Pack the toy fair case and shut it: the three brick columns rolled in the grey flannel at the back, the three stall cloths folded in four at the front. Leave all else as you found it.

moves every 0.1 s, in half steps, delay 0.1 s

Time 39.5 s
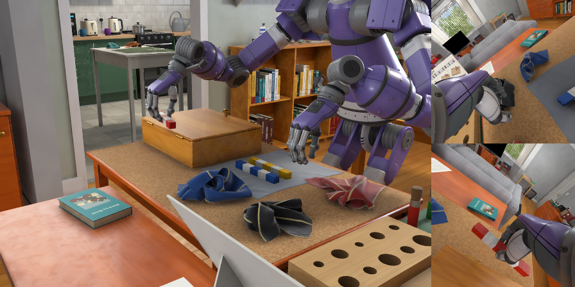C517 R465578567499600500416499445015t515531624i520563625m504560625r487558622e519557643 L553585494500600500583500556034t515478624i521428626m504429625r487428621e642565510

R590500466501496498500
R589500468500496500500
R589502468500494500500
R592506470
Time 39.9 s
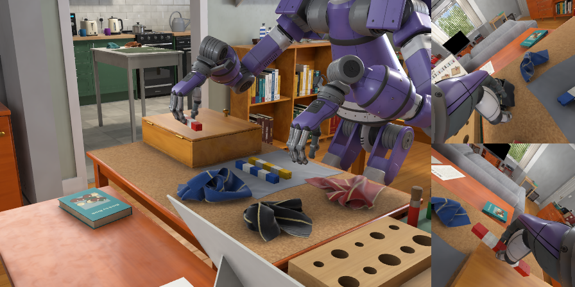C517 R484578560499600500418499443015t515531624i520563625m504560625r487558622e523562640 L553585494500600500583500556034t515478624i521428626m504429625r487428621e642565510

R592508475501496498500e521518483
R593516480501496498500
R591520486501496498500
R591524486500496500500
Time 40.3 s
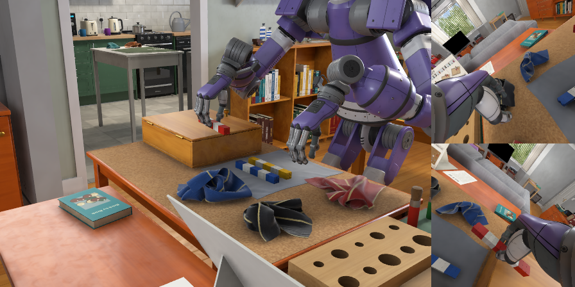C517 R503581555499600500420500440015t515531624i520563625m504560625r487558622e529567637 L553585494500600500583500556034t515478624i521428626m504429625r487428621e642565510

R591522486500496500500
R593522488500496500500
R593522488501496498500
R590524488501496498500
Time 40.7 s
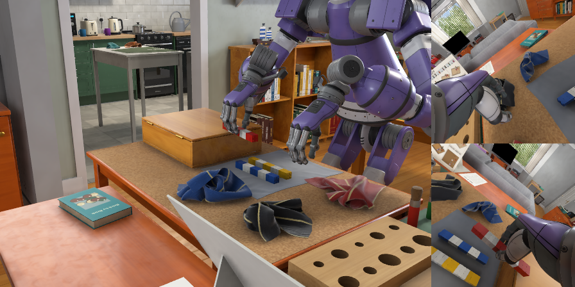C517 R522585553499600500421499438015t515531624i520563625m504560625r487558622e537572635 L553585494500600500583500556034t515478624i521428626m504429625r487428621e642565510

R587524489
R579532493500496500500e534518496
R567538497e530516506
R548544504e526514515
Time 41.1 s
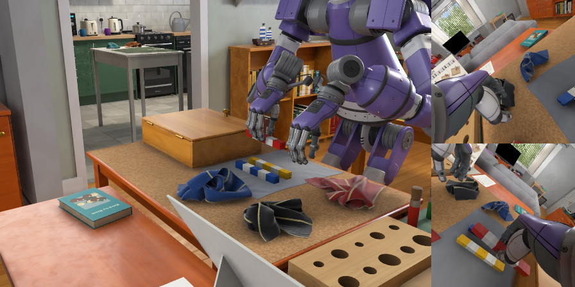C517 R539591551499600500423499436015t515531624i520563625m504560625r487558622e544576634 L553585494500600500583500556034t515478624i521428626m504429625r488428621e642565510

R537546506499500497500e525512520
R525544505e518508519
R517540504
R508534503
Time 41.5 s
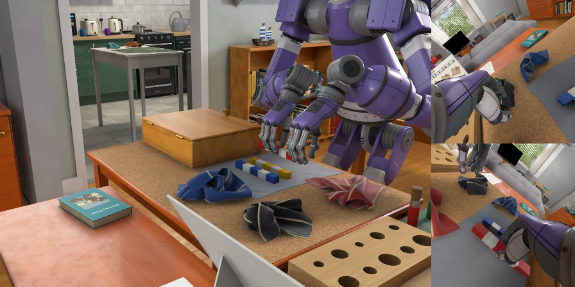C517 R546600552500600500423500436015t515531624i520563625m504560625r487558622e549578637 L553585495500600500583500556034t515478624i521428626m504429625r487428621e642565510

R502530501
R500524500
R500516500
R500508500
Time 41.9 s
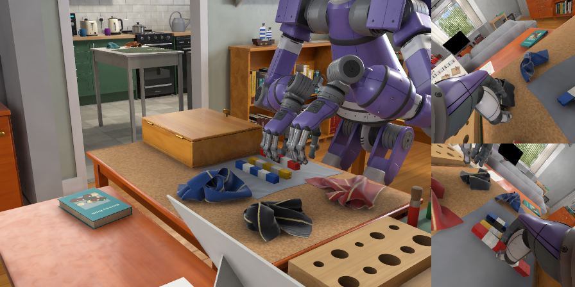C517 R547606552500600500423500436015t515531624i520563625m504560625r487558622e550579639 L553585495500600500583500556034t515478624i521428626m504429625r488428621e642565510

hold
Rt497516495i501491497m500492496r500498500
hold
R500500500
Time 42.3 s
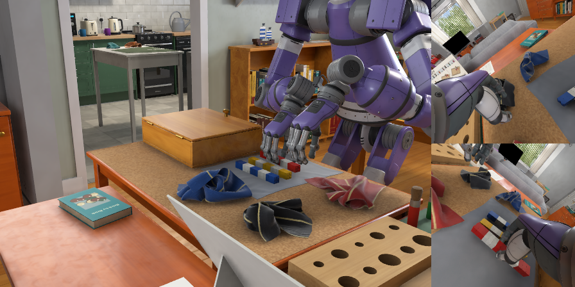C517 R547607552500600500423500436015t515531625i521562625m504560625r487558622e550579640 L553585494500600500583500556034t515478624i521428626m504429625r487428621e642565510

R500504500499494502500
R498508499499490502500
R496508499502490501500t499517495i499493498
R492506497
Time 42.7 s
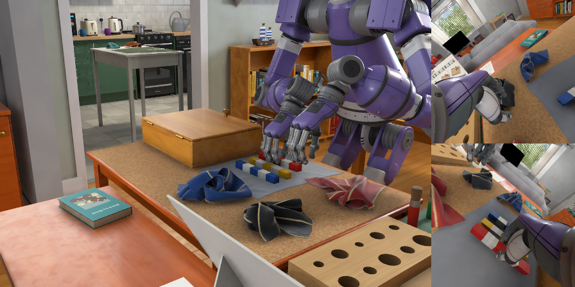C517 R547608552500600500426499433015t514531625i522562625m504560625r487558623e549578641 L553585495500600500583500556034t515478624i521428626m504429625r487428621e642565510

R490502493500498500500
R489500491
R488500492
R488500492
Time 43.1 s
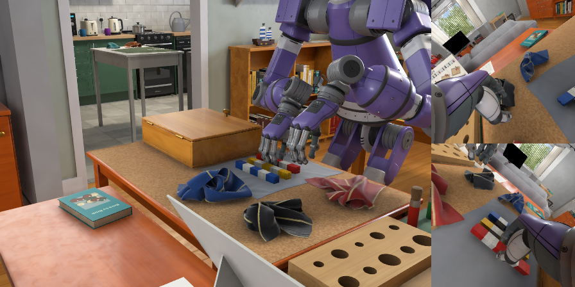C517 R545608551500600500427500431015t514531625i521562625m504560625r487558623e548578640 L553585495500600500583500556034t515478624i521428626m504429625r488428621e642565510

R487500491
R488500492
R490502493
R492502494
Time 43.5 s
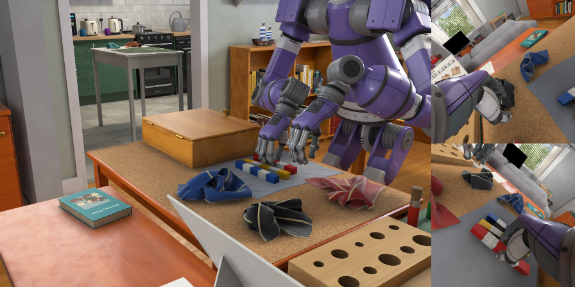C517 R542608549499600500427500432015t514531625i521562625m504560625r487558623e547577639 L553585494500600500583500556034t515478624i521428626m504429625r488428621e642565510

R495504497
R498506499t500518494m501493497
hold
R499506502
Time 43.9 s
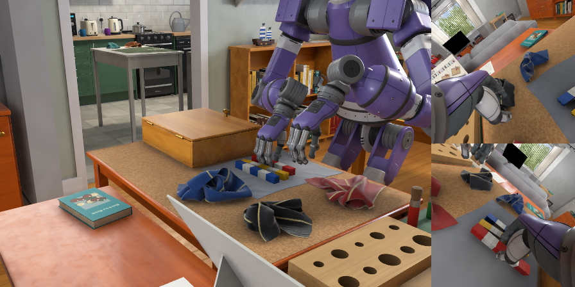C517 R542608548499600500427499432015t514531625i521562625m504559625r487558623e547577638 L553585495500600500583500556034t515478624i521428626m504429625r487428621e642565510

hold
hold
R500506500
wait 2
R500500500500500500500
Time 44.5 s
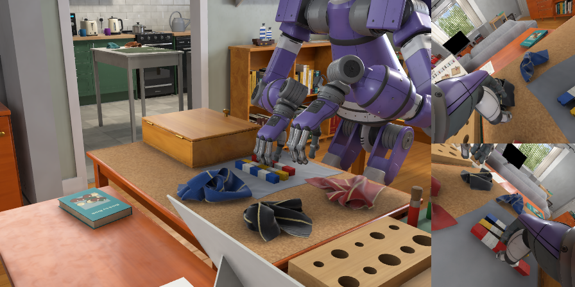C517 R541609548499600500427499432015t515531625i521562625m504559625r487558623e547577638 L553585495500600500583500556034t515478624i521428626m504429625r487428621e642565510

hold
hold
hold
Rt500513496i500494498m500495498r500499499
Rt500505499i500498499m500498499r500499500
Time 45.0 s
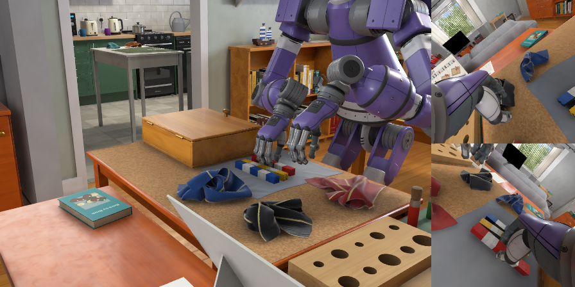C517 R541608548499600499427499432015t515531625i521562625m504560625r487558623e547577639 L553585495500600500583500556034t515478624i521428626m504429625r487428621e642565510

Rt500499500i500501500m500501500r500501500
Rt500499500i500502500m500502500
Rt500499500i500502500m500502500r500503500
Rt500498500i500503500m500503500r500503500
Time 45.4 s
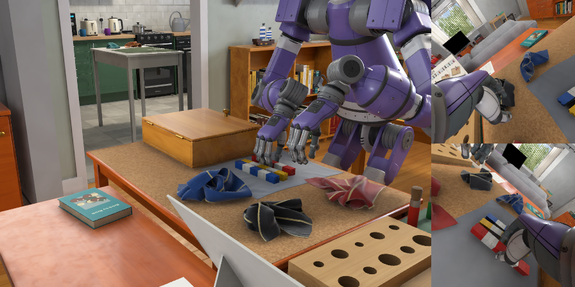C517 R541608548499600499427499432019t515528625i521563625m504561625r487559623e547577639 L553585495500600500583500556034t515478624i521428626m504429625r487428621e642565510

Rt500497499i500504500m500504500r500504500
Ri500501500m500504500
Rt500498500m500504500
Rm500502500
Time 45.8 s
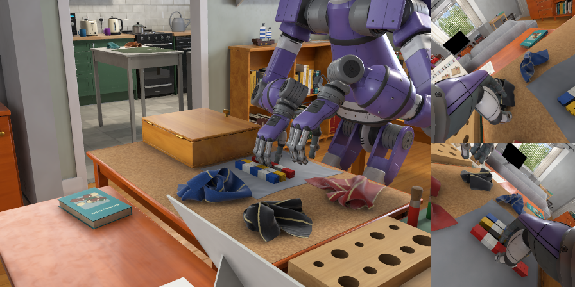C517 R541609548499600499427499432024t515526624i521566625m504565625r487563623e547577639 L553585495500600500583500556034t515478624i521428626m504429625r487428621e642565510

Rm500500501
Rm500499500
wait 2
Ri500501500m500501500r500504499
R500492500t500501500r501505499
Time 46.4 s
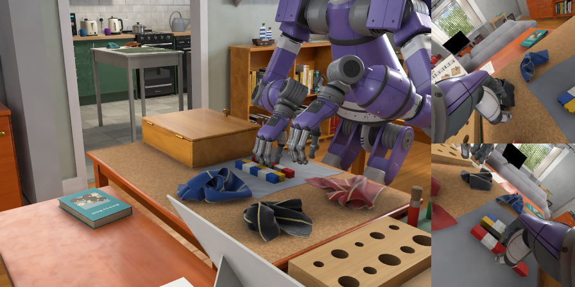C517 R541609548499600499427499432025t515525625i521565625m504565625r487563623e547577639 L553585495500600500583500556034t515478624i521428626m504429625r487428621e642565510

R502482501501498498500m500502501
R500476500
R499476502
R500484500t500501500
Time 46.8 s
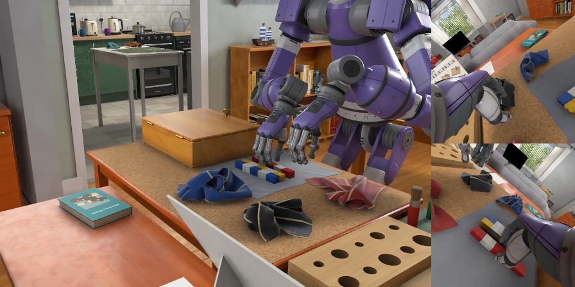C517 R541605548500600500428500431026t515526625i521566625m504567626r488568622e546577638 L553585495500600500583500556034t515478624i521428626m504429625r487428621e642565510

hold
R500500500r500499500
hold
Rt500498500i500503501m500502500r500502500
R498500499500502500500t500492500i500508501m500508500r500508500
R497500498t500487500i500514501m500513500r500512500
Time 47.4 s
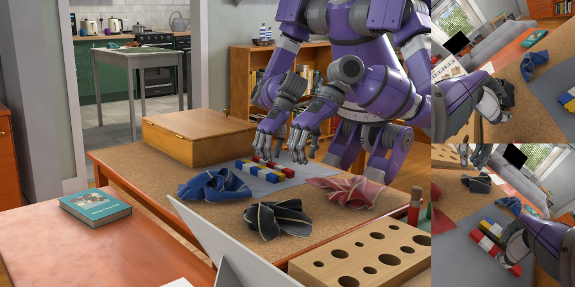C517 R541603548500600500428500431027t515526625i521568625m504568626r488568622e546577637 L553585495500600500583500556034t515478624i521428626m504429625r487428621e642565510

R494498494500504500500t500483500i500517500m500517500r500517500
R493498493500504500500t500482500i500518500m500518500r500516500
R492498494500504500500t500481499i500518499m500518499r500518500
R492500494500504500500t500482499i500514500m500518499r500515500
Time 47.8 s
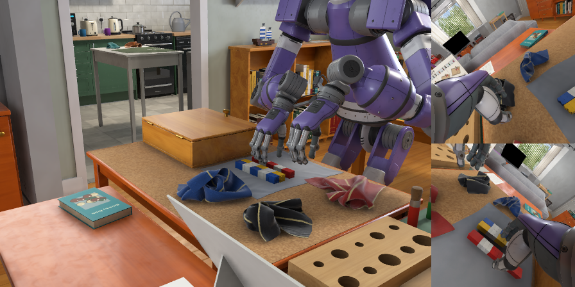C517 R540603547500600500426500433066t515506625i521588626m504588626r488587622e546577636 L553585494500600500583500556034t515478624i521428626m504429625r487428621e642565510

R492498494500506500500t500484498i500514498m500516499r500513500
R490498493500506500500i500509498m500510500r500509500
R490498493500504500500r500507500
R492500494500504500500
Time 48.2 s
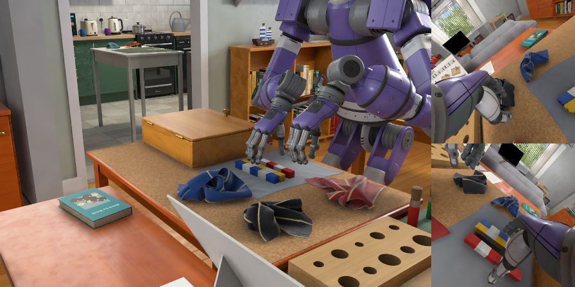C517 R538603546500600500423500436096t515488623i521604624m504606625r488604622e546577634 L553585494500600500583500556034t515478624i521428626m504429625r488428621e642565510

R493498493500504500500i500501500
R493498493500506500500
R490498493
R490500493500504500500
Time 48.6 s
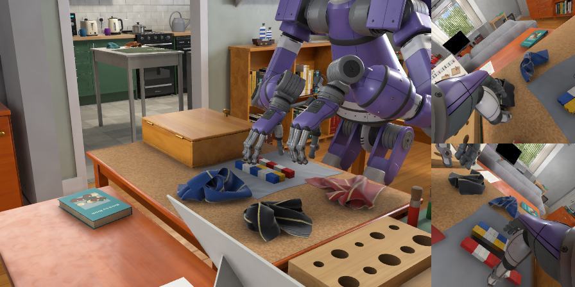C517 R537603545500600500421500438096t515488623i521606624m504606625r488607622e546577632 L553585494500600500583500556034t515478624i521428626m504429625r487428621e642565510

R492498494500504500500
R492498494500506500500
R493498496
R495500497500502500500
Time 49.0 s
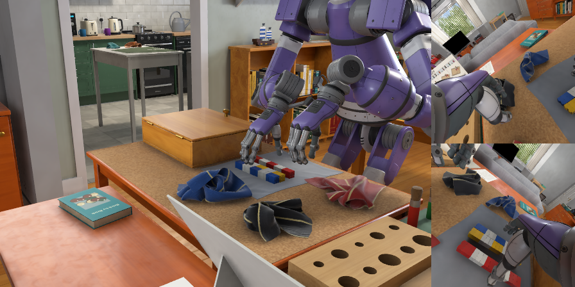C517 R535602544500600500419500441096t515488623i521606624m504606625r488607622e546577630 L553585495500600500583500556034t515478624i521428626m504429625r488428621e642565510

hold
hold
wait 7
R500504500
R501508498
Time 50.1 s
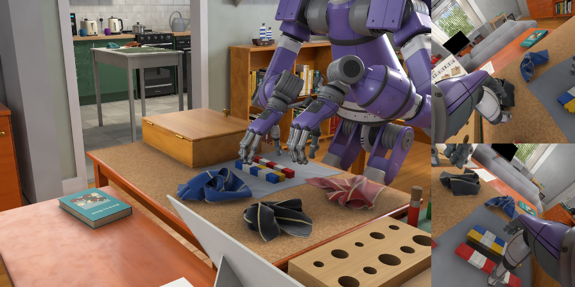C517 R534602543500600500419500441096t515488623i521606624m504606625r488607622e546577630 L553585495500600500583500556034t515478624i521428626m504429625r487428621e642565510

R501512498
R500512500
R500514500
R500512500
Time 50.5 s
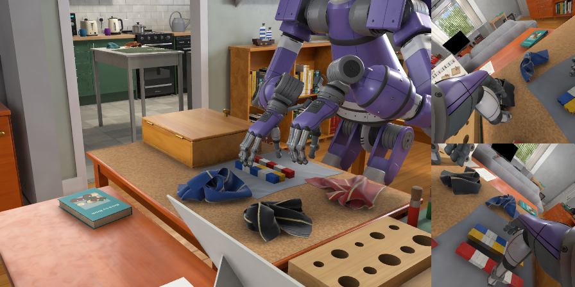C517 R534605543500600500419500441096t515488623i521606624m504606625r488607622e547577631 L553585494500600500583500556034t515478624i521428626m504429625r487428621e642565510

R500512500
R500512500
R500512500e496498502
R498510499
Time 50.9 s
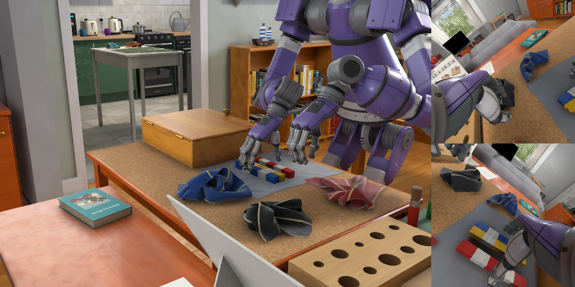C517 R535607543500600500419500441096t515488623i521606624m504606625r488607622e547577631 L553585495500600500583500556034t515478624i521428626m504429625r487428621e642565510

R498508499
hold
hold
hold
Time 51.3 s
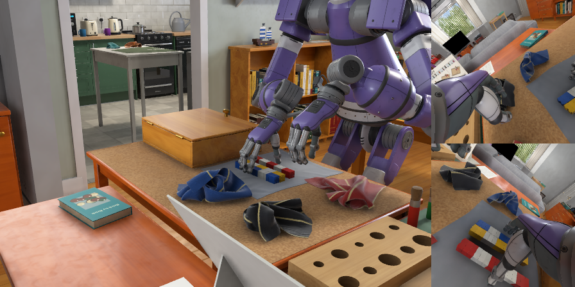C517 R534609543500600500419500441096t515488623i521606624m504606625r488607622e547577631 L553585495500600500583500556034t515478624i521428626m504429625r487428621e642565510

Rt500505501i500497501m500499500r500499500
Rt500511501i500488501m500493500r500494500
Rt500516501i500484501m500488500r500488500
Rt500514500i500487500m500488500
Rt500513500i500488500m500488500r500489500
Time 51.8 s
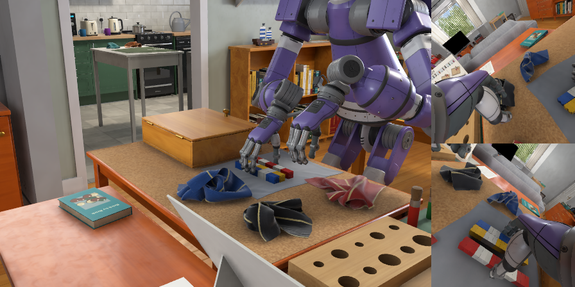C517 R534609543500600500419500441075t515503624i521591625m504596625r488596622e547577631 L553585495500600500583500556034t515478624i521428626m504429625r487428621e642565510

Rt500506500i500494500m500488500r500489500
Rt500507500i500494500m500488500r500489500
Rt500505500i500495500m500495500r500491500
Rt500501500i500499500r500495500
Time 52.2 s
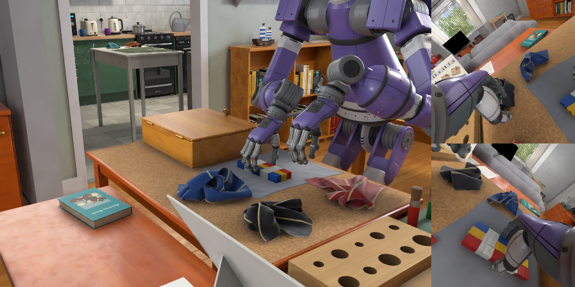C517 R534609543500600500419500441058t515510624i521583625m504583625r488584622e547577631 L553585495500600500583500556034t515478624i521428626m504429625r487428621e642565510

Rt500504500i500498500r500495500
Rt501510500i500496500m500498500r500499499
Rt501512500i500494500r500498499
Rt501512499
Rt500512499i500492500m500496500
